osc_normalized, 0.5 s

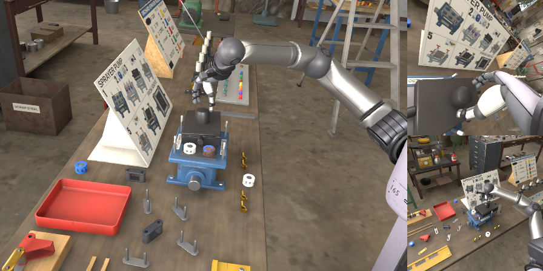R 556 -371 201, -4 9 -100, 36 -93 -9, 62, tips 13 2 104, 20 76 105, 6 77 105, -8 34 55. Base. Camera 805 552 677, -23 -82 -52, -97 22 8

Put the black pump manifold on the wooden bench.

[0.000, -0.004, -0.109, -0.026, -0.005, 0.002, -0.54, 0.000, 0.000, 0.000, 0.000, 0.000, 0.000, 0.000, 0.000, 0.000, 0.000, 0.000, 0.000, 0.000, 0.000, 0.000]
